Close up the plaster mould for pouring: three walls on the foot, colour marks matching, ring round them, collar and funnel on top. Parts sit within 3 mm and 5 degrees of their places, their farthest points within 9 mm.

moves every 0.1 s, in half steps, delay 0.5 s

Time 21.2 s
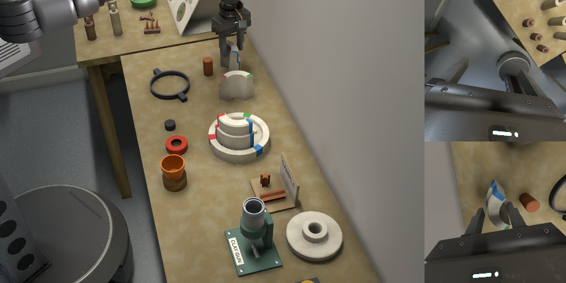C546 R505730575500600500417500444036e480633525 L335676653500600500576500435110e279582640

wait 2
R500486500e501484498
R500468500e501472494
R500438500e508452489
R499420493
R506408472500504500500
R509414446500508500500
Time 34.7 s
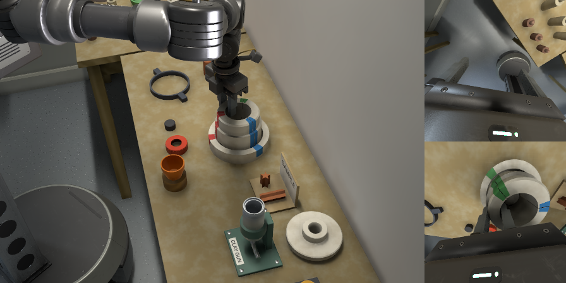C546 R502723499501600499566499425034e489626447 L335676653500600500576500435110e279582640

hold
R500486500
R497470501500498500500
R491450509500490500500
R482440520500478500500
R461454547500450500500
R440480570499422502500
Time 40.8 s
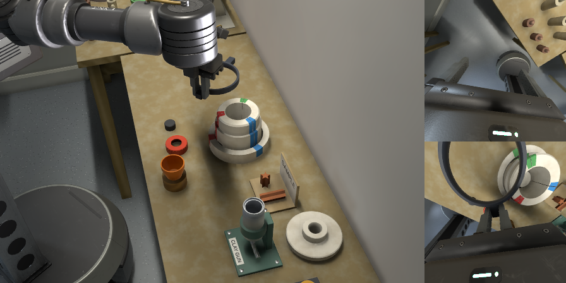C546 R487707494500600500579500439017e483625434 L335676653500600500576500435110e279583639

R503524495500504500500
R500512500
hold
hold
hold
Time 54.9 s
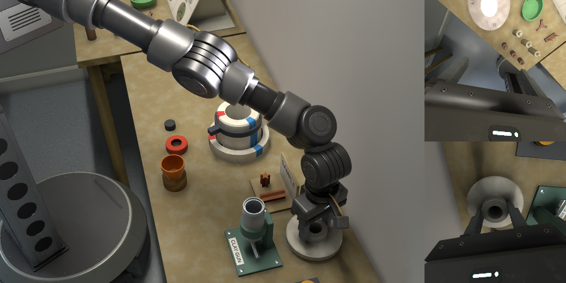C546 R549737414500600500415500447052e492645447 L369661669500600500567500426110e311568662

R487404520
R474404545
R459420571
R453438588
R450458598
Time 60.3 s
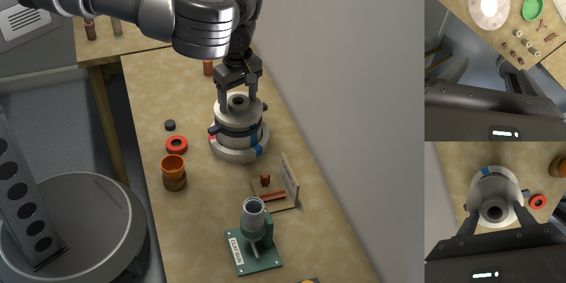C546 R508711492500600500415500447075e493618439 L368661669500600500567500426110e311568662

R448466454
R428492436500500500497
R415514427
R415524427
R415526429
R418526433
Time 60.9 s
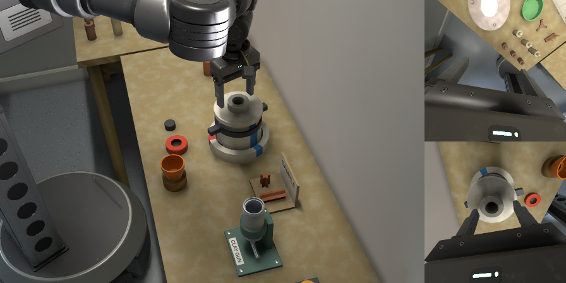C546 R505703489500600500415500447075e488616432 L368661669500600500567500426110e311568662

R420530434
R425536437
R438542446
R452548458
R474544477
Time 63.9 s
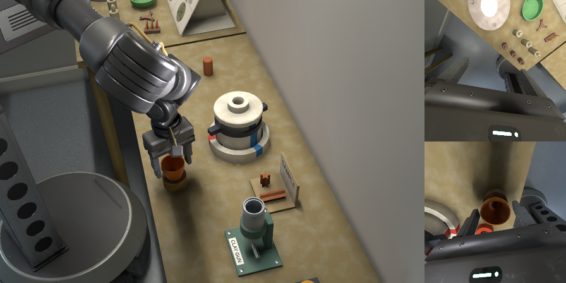C546 R468731457500600500415500447072e467620410 L368661669500600500567500426110e311568662

R498500499500500500497
hold
R500500500500500500497
hold
R500500500500500500497
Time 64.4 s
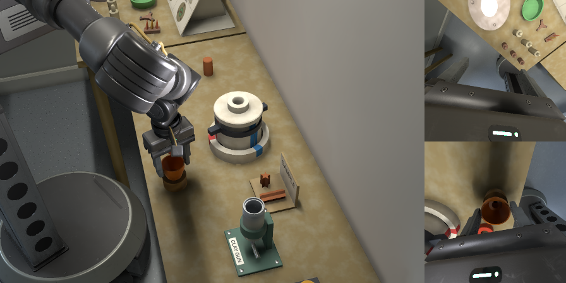C546 R468730457500600500415500447062e467620410 L368661669500600500567500426110e311568662

hold
hold
hold
hold
Re507494504
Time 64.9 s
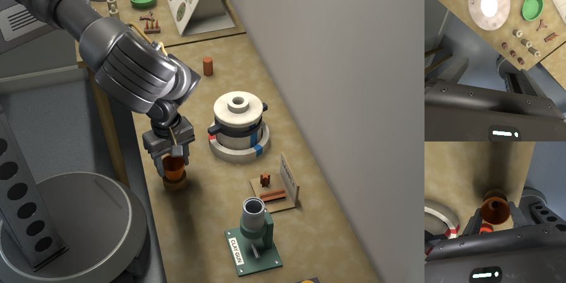C546 R468730457500600500415500447056e467620410 L368661669500600500567500426110e311568662

hold
Re511488508 Le500500500
hold
Re513490509
hold
Re511490508 Le503498499
hold
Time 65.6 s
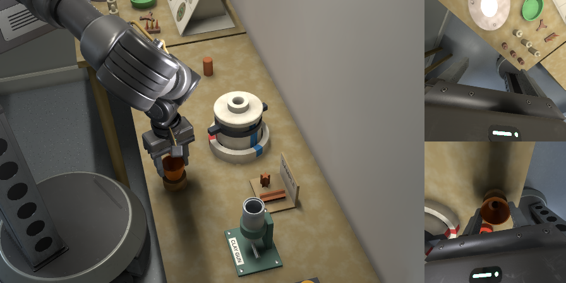C546 R468730457500600500415500447056e468619410 L368661669500600500567500426110e311567662

Re510490507 Le502500496
hold
Re510492507 Le498500499
hold
Re508492507 Le500500500
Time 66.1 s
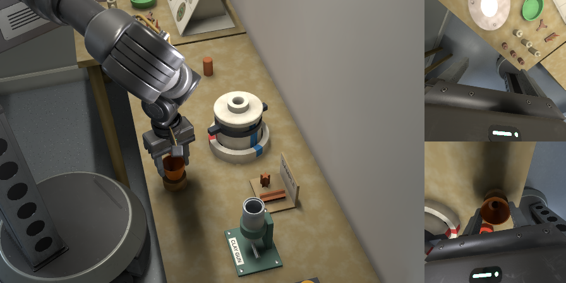C546 R468730457500600500415500447056e471617412 L368661669500600500567500426110e312567662

hold
Re510492507 Le500500500
hold
Re509492509 Le500500500
hold
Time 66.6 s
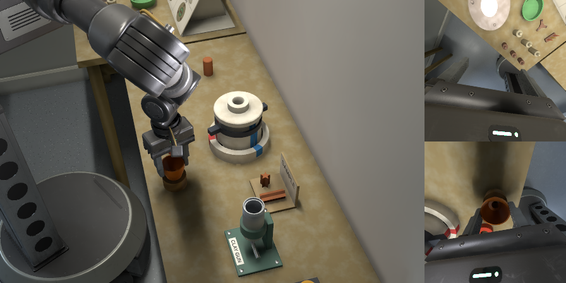C546 R468730457500600500415500447056e473615414 L368661669500600500567500426110e311567662

Re509492509 Le500500500
hold
R498494499e509486509
R502480501
R500460500
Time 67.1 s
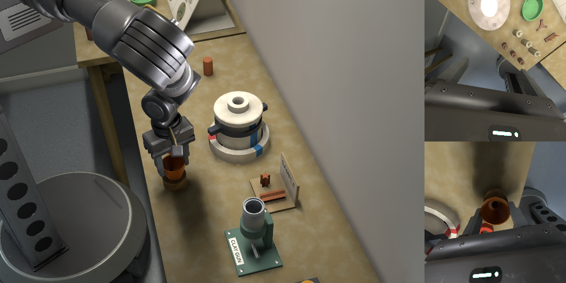C546 R468730457500600500415500447056e475613416 L368661669500600500567500426110e311567661

R501434503
R507414508
R524404522
R545406538
R565418553e505462516
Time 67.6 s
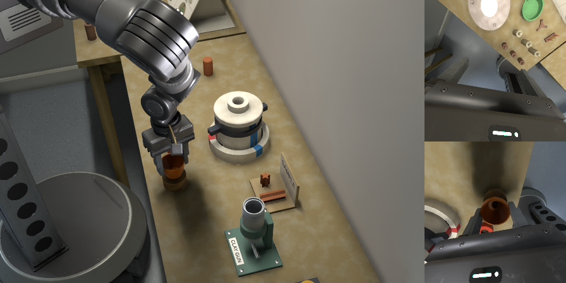C546 R468725457500600500415500447056e476608417 L368661669500600500567500426110e311567661

R576434561e517492518
R580444566
R580452566
R579454565e537514536
R577456564e539474558
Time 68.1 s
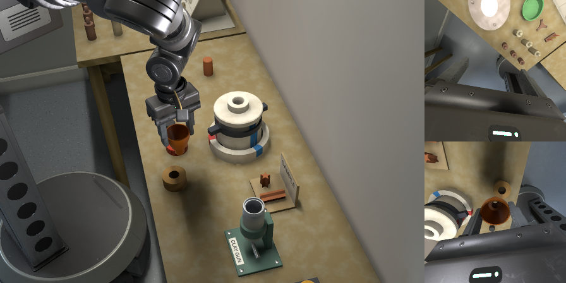C546 R476705464500600500415500447056e474591420 L368661669500600500567500426110e312567661

R574460565
R571468566503500499500
R559486555
R545508538
R526522519
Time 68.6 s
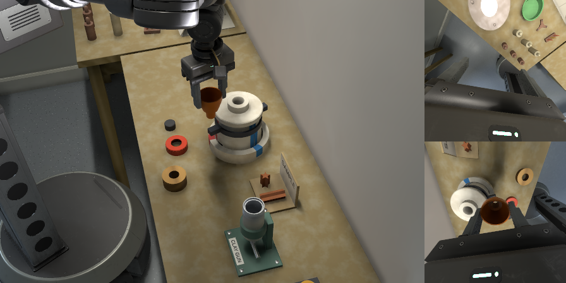C546 R497691481500600500415499447056e483593429 L368661668500600500567500426110e312567662

R511526506
R500518500
hold
hold
hold
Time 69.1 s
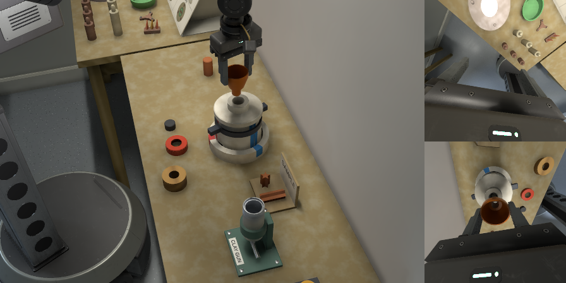C546 R509690492499600500415500447056e490586445 L368661669500600500567500426110e311567661

hold
R500508500
R498518499
R498522499
R498520499
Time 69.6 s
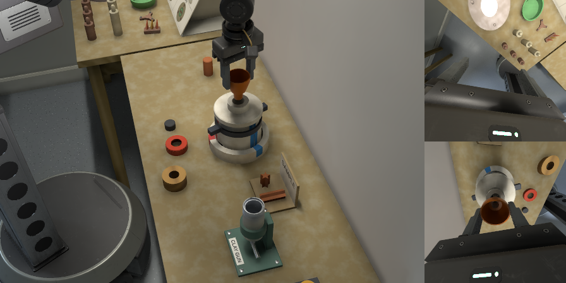C546 R509693492500600501415500447056e490587445 L368661669500600500567500426110e311567661

R500520500
R500524500
R500524500
R498522499
hold
R500504500
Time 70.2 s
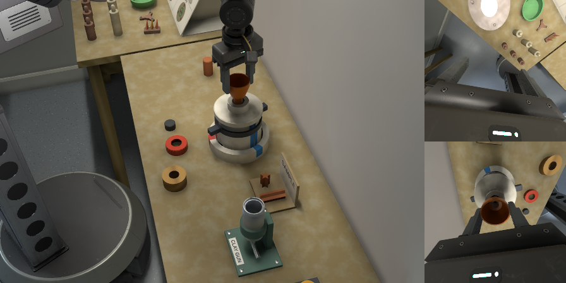C546 R508698492500600501415500447056e492589446 L368661669500600500567500426110e311567661

R500502500
hold
hold
R500502500500500500524
hold
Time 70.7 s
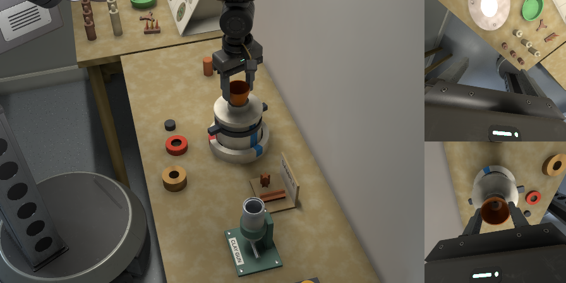C546 R508701492500600501415500447056e493591447 L368661669500600500567500426110e311567661

hold
hold
hold
hold
hold
hold
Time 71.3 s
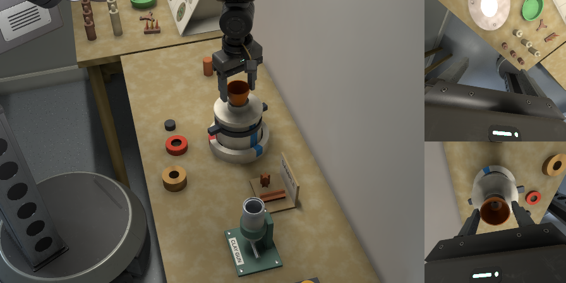C546 R508702492500600501415500447080e493591448 L368661669500600500567500426110e311567661

R500488500500500500503
R500474500500500500507
R498454499
R489440499500500500512
R462438495
R431450488500498500507
R409472483
R402488484499500502505
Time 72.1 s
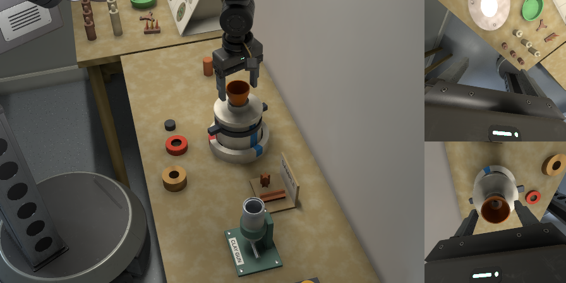C546 R508699492500600501415500447087e492589446 L368661669500600500567500426110e311567661

R410498486
R423502491e494492494
R440506497499496502500e498426551
R460500494499498502500e491366606
R482494495500502500500e486386593
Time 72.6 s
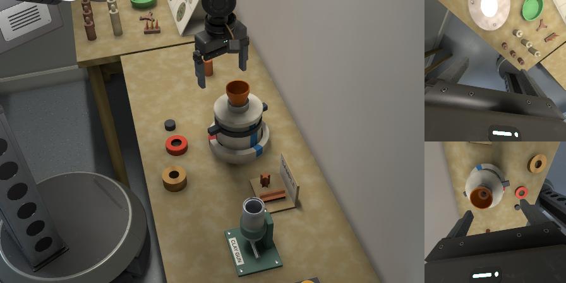C546 R494687489501600501415501447108e485586436 L368661669500600500567500426110e312567661

R496494498
hold
hold
hold
hold
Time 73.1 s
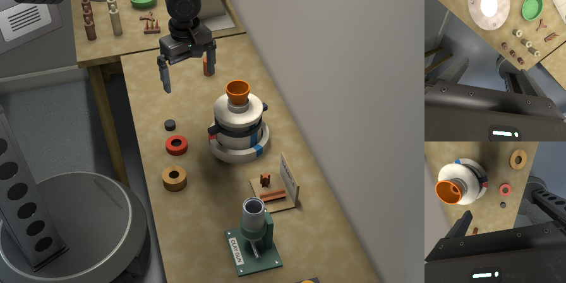C546 R479687487500600500415500447108e483568450 L368661669500600500567500426110e312567662

hold
R500498504e500492513
R499498502e499490515
R500500500e501494512
Re501500503
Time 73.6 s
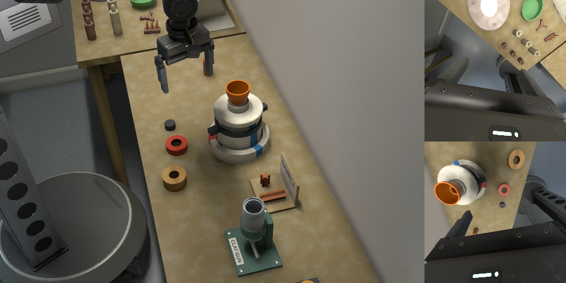C546 R479687486500600501415500447108e483567450 L369661668500600500567500426110e312567662

hold
hold
hold
hold
hold
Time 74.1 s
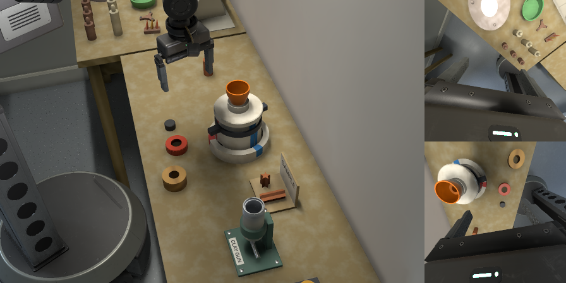C546 R479687487500600501415500447108e483565452 L368661669500600500567500426110e312567662

hold
hold
hold
hold
hold
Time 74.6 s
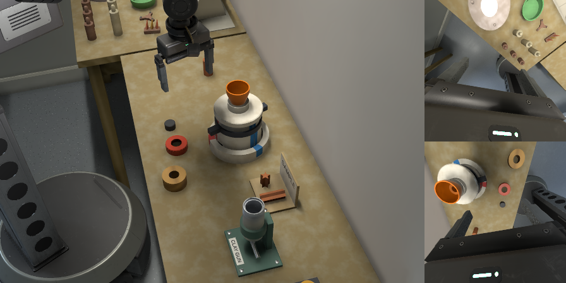C546 R479687487500600501415500447108e483566452 L368661669500600500567500426110e312567662

hold
hold
hold
hold
hold
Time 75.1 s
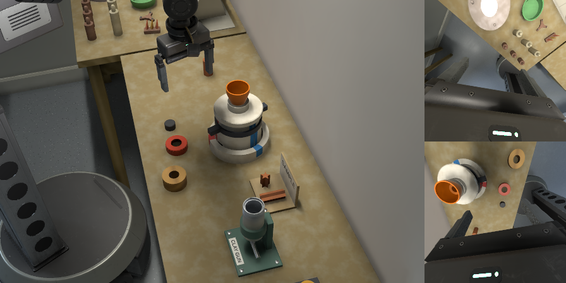C546 R479687487500600501415500447108e483566452 L368661669500600500567500426110e312567662

done
